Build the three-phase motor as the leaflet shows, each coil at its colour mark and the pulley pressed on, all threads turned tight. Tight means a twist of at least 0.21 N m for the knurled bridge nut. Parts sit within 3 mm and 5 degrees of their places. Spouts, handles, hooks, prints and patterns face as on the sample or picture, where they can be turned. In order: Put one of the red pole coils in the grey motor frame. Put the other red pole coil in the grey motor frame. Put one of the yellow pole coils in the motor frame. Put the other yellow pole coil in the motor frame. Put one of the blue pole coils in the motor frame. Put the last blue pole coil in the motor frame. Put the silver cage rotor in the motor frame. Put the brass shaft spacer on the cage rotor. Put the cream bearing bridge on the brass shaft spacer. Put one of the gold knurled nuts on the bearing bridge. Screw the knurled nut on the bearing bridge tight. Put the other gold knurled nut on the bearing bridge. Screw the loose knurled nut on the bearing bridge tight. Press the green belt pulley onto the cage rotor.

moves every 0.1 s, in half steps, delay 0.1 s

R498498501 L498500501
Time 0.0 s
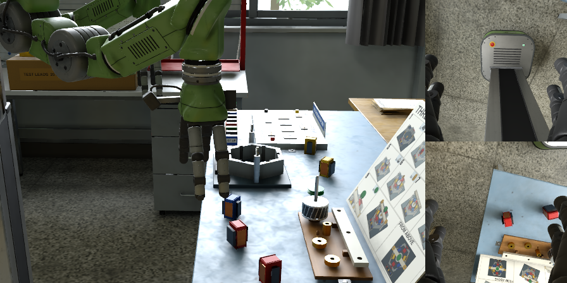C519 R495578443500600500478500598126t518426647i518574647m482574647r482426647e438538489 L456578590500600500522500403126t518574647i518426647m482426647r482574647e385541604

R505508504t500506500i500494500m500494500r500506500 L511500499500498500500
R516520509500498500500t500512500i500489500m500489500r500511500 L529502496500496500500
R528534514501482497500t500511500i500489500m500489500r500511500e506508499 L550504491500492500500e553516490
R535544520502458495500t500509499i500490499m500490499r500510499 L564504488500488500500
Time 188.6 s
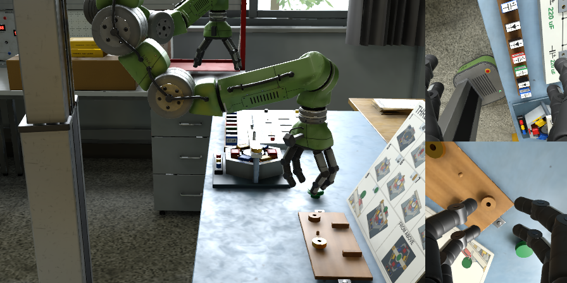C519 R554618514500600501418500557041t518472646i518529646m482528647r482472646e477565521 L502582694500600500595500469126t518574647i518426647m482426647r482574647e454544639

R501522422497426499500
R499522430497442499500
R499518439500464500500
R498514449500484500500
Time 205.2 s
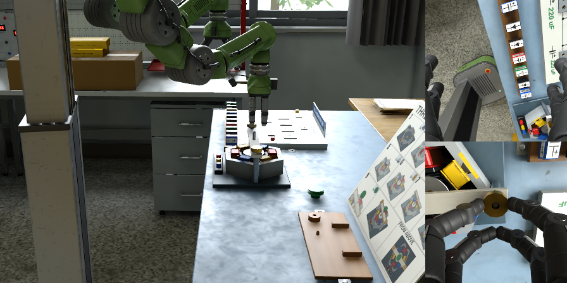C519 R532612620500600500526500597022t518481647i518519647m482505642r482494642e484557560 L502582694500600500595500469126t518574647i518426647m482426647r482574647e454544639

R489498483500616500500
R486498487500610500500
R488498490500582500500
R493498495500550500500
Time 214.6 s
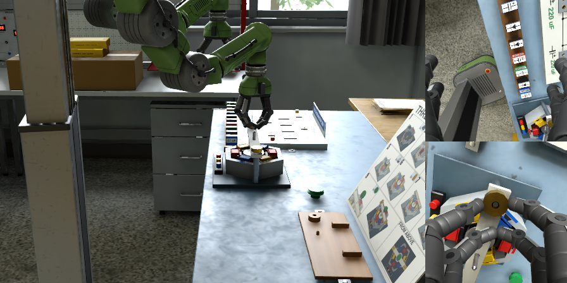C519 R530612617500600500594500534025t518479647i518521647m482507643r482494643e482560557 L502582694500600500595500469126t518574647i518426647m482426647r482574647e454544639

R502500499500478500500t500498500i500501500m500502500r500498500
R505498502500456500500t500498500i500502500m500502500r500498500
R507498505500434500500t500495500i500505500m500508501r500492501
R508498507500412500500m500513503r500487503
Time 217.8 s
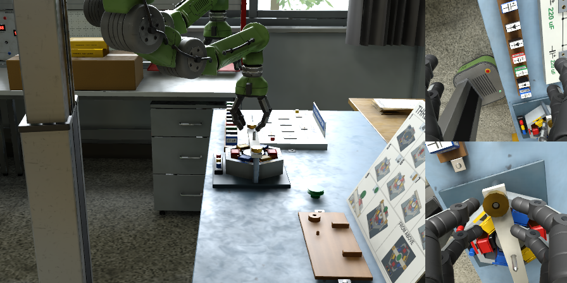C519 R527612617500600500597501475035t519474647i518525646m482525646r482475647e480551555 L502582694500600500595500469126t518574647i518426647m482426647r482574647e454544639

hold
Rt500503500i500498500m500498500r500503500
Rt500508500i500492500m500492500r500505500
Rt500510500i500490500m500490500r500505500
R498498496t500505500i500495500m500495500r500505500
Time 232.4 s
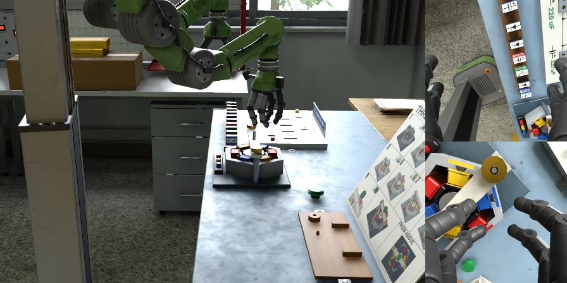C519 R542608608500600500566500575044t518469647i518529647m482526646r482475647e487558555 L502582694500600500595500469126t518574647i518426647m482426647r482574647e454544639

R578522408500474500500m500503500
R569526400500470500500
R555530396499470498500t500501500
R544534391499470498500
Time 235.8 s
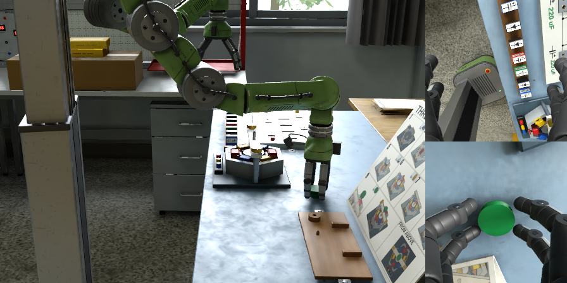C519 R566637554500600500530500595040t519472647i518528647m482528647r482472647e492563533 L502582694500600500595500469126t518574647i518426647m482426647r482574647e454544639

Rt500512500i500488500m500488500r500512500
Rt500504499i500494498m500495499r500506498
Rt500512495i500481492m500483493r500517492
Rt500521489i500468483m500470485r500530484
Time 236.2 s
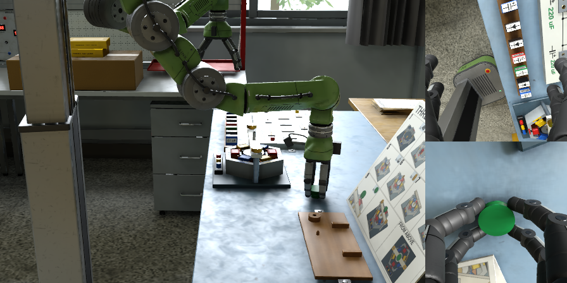C519 R566637554501600500530500595025t519480647i518521647m482520647r482481647e492563533 L502582694500600500595500469126t518574647i518426647m482426647r482574647e454544639

Ri500470485m500472486
Rm500474488r500527487
Rt499519492
Ri500470486
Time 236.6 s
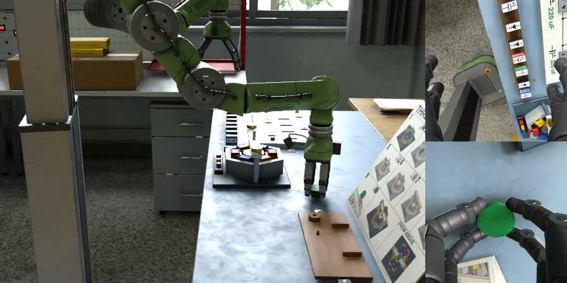C519 R566637554500600500530500595021t520482645i518519646m482517645r482483645e492563533 L502582694500600500595500469126t518574647i518426647m482426647r482574647e454544639

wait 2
R495478503
R490458512
R480444535t499520490i500468484m500473487r500528486
R470436559t499523489i500465481m500469484r500532483
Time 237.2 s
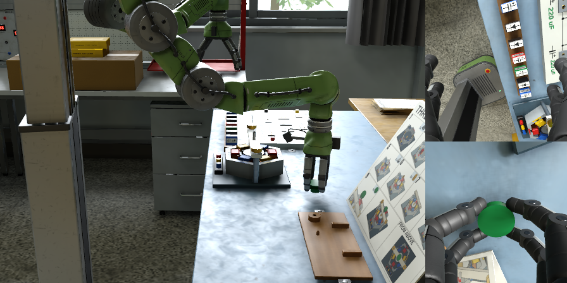C519 R564631557501600500530500595021t520482645i518519646m482517645r482483645e490564534 L502582694500600500595500469126t518574647i518426647m482426647r482574647e454544639

R463434579501496502500t499526487i500461478m500466481r500536480
R459436588501492502500t498527486i500460476m500465479r500537478
R452440589499484503500
R450442588501478502500
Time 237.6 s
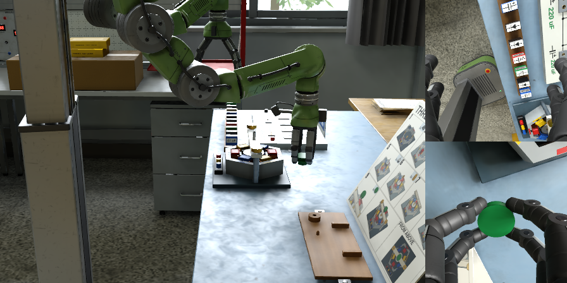C519 R556617574501600500526500597020t520483645i518519645m482517645r482484645e487562540 L502582694500600500595500469126t518574647i518426647m482426647r482574647e454544639

R440444582501476502500
R429448570501476502500
R421460551501478502500
R419472532501482502500
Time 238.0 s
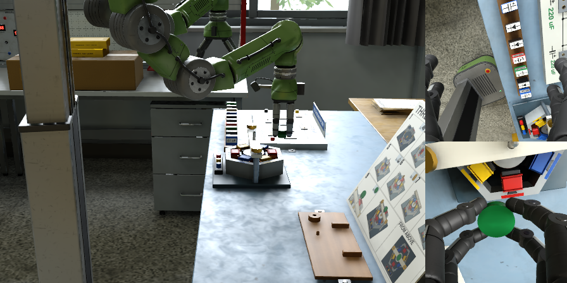C519 R543605591500600500508500600020t520483645i518519645m482517645r482484645e482561545 L502582694500600500595500469126t518574647i518426647m482426647r482574647e454544639

R432484516500488500500
R447494508500494500500
R469506501
R486512499499498503500t498521489i501467482m501472486r501529485
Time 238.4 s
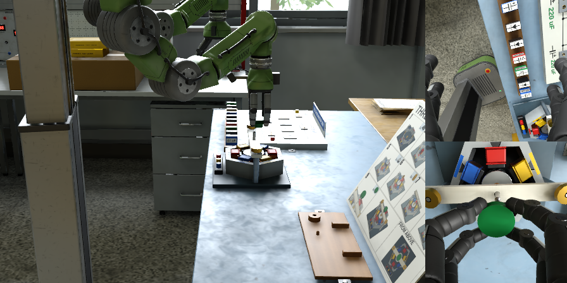C519 R529603595501600500501500600020t520483645i518519645m482517645r482484645e475562543 L502582694500600500595500469126t518574647i518426647m482426647r482574647e454544639

R494508501t498518491i501471485m501476489r501525488
R497502499501500502500i501470485m501476489r501525488
Ri501471486m501476489r501526488
hold
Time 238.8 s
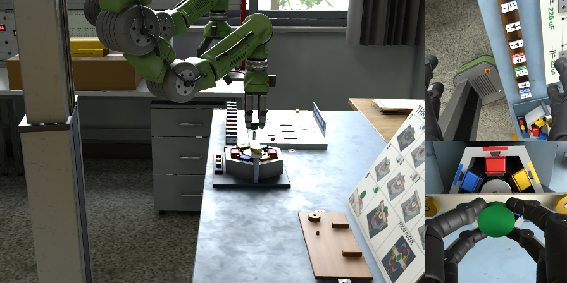C519 R528604595499600500500500600021t519482645i518519645m482517645r482483645e475563543 L502582694500600500595500469126t518574647i518426647m482426647r482574647e454544639

hold
R499498498
R499500498i501471486m501476489r501526488
R500504500499500498500i501471486m501476489r501526488
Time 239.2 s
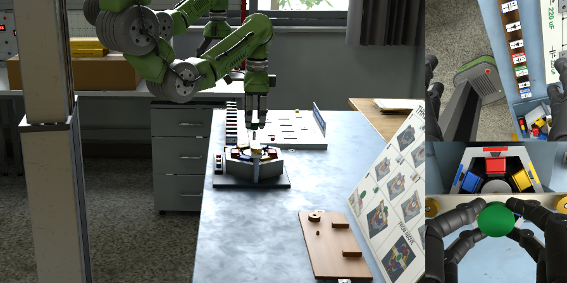C519 R528604595499600500500500600021t519482645i518519645m482517645r482483645e475563543 L502582694500600500595500469126t518574647i518426647m482426647r482574647e454544639

R500508500i501471486m501476489r501526488
R499510498i501471486m501476489r501526488
R498510496i501471486m501476489r501526488
R498510496i501471486m501476489r501526488
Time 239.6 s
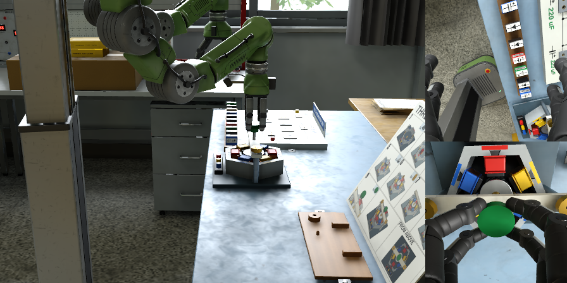C519 R528607595500600500500500600021t519482645i518519645m482517645r482483645e475563543 L502582694500600500595500469126t518574647i518426647m482426647r482574647e454544639

R499510498i501470486m501476489r501526488
R499510498i501470486m501476489r501526488
R499510498i501470486m501476489r501526488
R499510498i501471486m501476489r501526488
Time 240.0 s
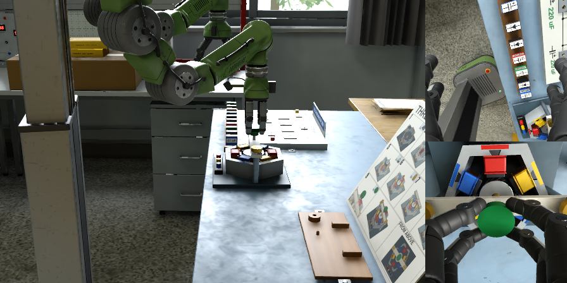C519 R528609596500600500500500600021t519482645i518519645m482517645r482483645e475564543 L502582694500600500595500469126t518574647i518426647m482426647r482574647e454544639

R498514496t499522490i501467483m501472486r501530485
R498518496t499525488i501463479m501468483r501533482
R498522496t499527486i501460476m501465480r501537479
R495526496i500461477m500464478r500538477
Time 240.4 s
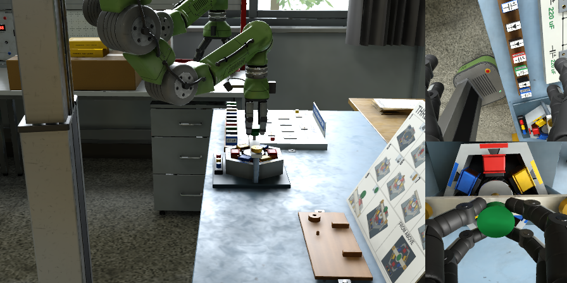C519 R529609596500600501500499600020t520482645i518518645m482516644r482483645e475564543 L502582694500600500595500469126t518574647i518426647m482426647r482574647e454544639

R497528495m500465479
R497528495i500462478
hold
hold
R497520495
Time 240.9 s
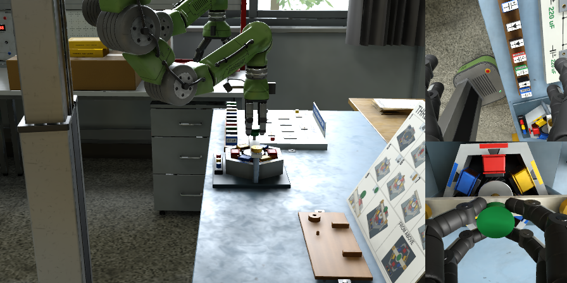C519 R528609596501600501500499600019t520483644i518518644m482515644r482484644e475564543 L501581694500600500595500469126t518574647i518426647m482426647r482574647e454544639

R497514495
R498508496
R498502496
R496498497
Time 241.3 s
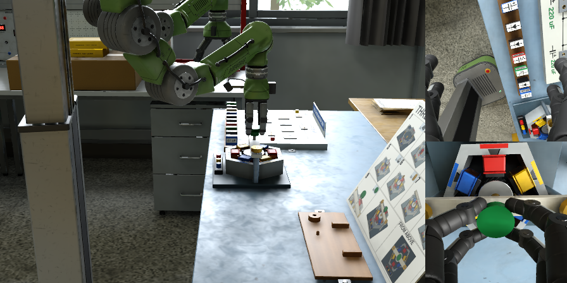C519 R528609596500600500500500600019t520483644i518518645m482516644r482484645e475564543 L502582694500600500595500469126t518574647i518426647m482426647r482574647e454544639

R496494497
R498492496
Rt498524489i500465481m500468483r500534482
Rt498526487i500461478m500465480r500537478
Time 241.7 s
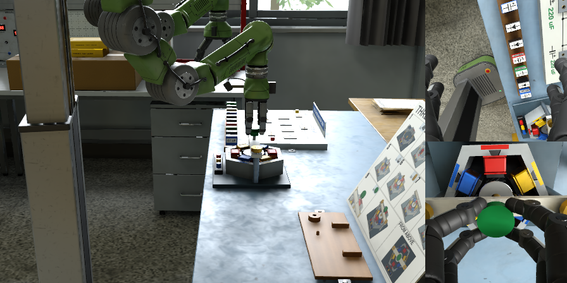C519 R528609595499600500500500600020t520483645i518518645m482516644r482484645e475564543 L502582694500600500595500469126t518574647i518426647m482426647r482574647e454544639

Ri500461477m500465479
Rt499521491i500469485m500472486r500530485
R497496499t500507497i500489496m500490496r500511496
Rt500499500i500501500m500501500r500499500
R498498496t500499500m500501500
Rt499499500i500501500m500501500r500499500
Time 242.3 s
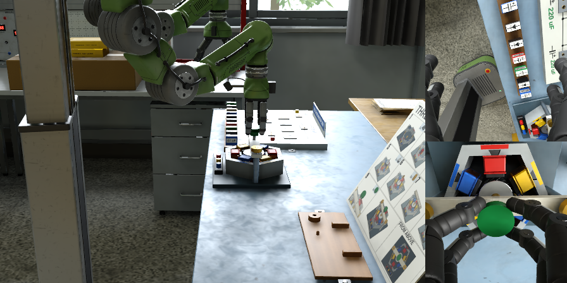C519 R528609596500600500500500600024t520481645i518520646m482518645r482481646e475564543 L502582694500600500595500469126t518574647i518426647m482426647r482574647e454544639

Rt499498500i500501500m500501500r500499500
R499496498t499494500i500505500m500506500r500494500
R499482498t499486500i500513500m500515500r500485500
R496466497t499485501i500515501m500517501r500484501
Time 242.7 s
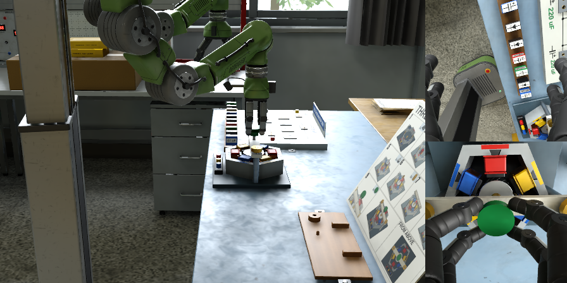C519 R528608595500600500500500600032t519476646i518524646m482522645r482477646e475563543 L502582694500600500595500469126t518574647i518426647m482426647r482574647e454544639

R491450491t499492501i500509501m500511501r500490501
R486438487m500504501
R482442483
R481452481
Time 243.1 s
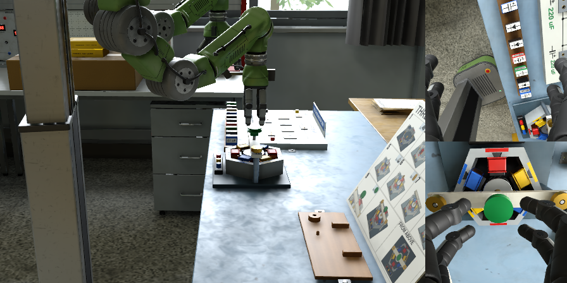C519 R527596594500600500500500600054t518465647i518535647m482535646r482465647e474559542 L502582694500600500595500469126t518574647i518426647m482426647r482574647e454544639

R484466483
R489480488
R494490492e494480494 Le501502502
hold
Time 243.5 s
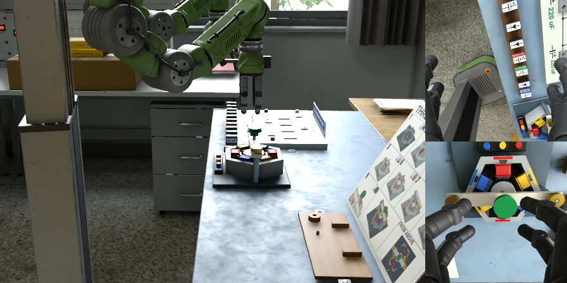C519 R524590591500600500500500600054t518465647i518535647m482535647r482465647e472555540 L502582694500600500595500469126t518574647i518426647m482426647r482574647e454544639

hold
hold
hold
hold
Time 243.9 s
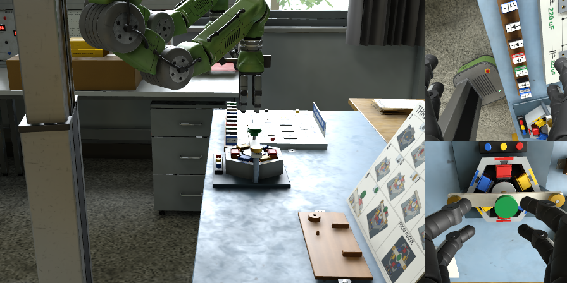C519 R524590591500600500500500600054t518465647i518535647m482535647r482465647e472554540 L502582694500600500595500469126t518574647i518426647m482426647r482574647e454544639

hold
hold
hold
hold
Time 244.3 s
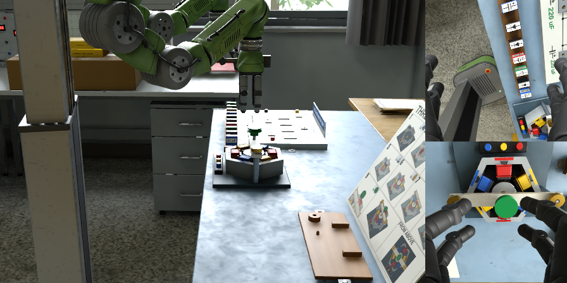C519 R524590591500600500500500600054t518465647i518535647m482535647r482465647e472554540 L502582694500600500595500469126t518574647i518426647m482426647r482574647e454544639

hold
hold
hold
hold
